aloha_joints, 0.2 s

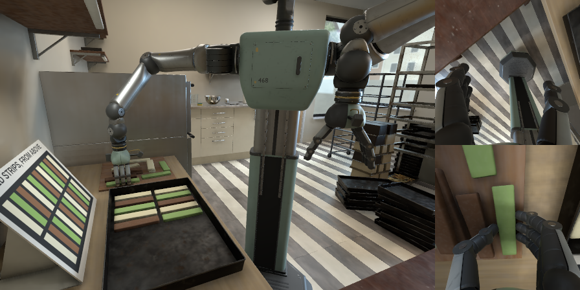R joints 81 103 -127 92 -44 0 39, 203 -649 28, 0 1 -100, 77 64 0, 29, tips 0 -25 144, 23 22 146, 0 22 146, -23 22 146. L joints 126 38 -125 140 -62 11 -84, 360 174 276, 0 0 -100, 0 -100 0, 126, tips 0 76 145, 23 -74 147, 0 -74 147, -23 -74 147. Torso joints 836. Base. Camera 1014 14 472, -93 -25 -27, -27 96 2
[2.204, 0.660, -2.174, 2.437, -1.086, 0.184, -1.472, 1.00, 0.000, 0.076, 0.145, 0.023, -0.074, 0.147, 0.000, -0.074, 0.147, -0.023, -0.074, 0.147, 1.417, 1.789, -2.219, 1.611, -0.775, 0.008, 0.686, 0.23, 0.000, -0.025, 0.144, 0.023, 0.022, 0.146, 0.000, 0.022, 0.146, -0.023, 0.022, 0.146, 0.836, 0.000, 0.000, 0.000]

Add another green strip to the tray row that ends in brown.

[2.204, 0.662, -2.175, 2.437, -1.086, 0.183, -1.473, 1.00, 0.000, 0.076, 0.145, 0.023, -0.074, 0.147, 0.000, -0.074, 0.147, -0.023, -0.074, 0.147, 1.359, 1.802, -2.136, 1.642, -0.804, -0.002, 0.699, 0.11, 0.000, -0.021, 0.143, 0.023, 0.019, 0.146, 0.000, 0.019, 0.146, -0.023, 0.020, 0.145, 0.837, 0.000, 0.000, 0.000]
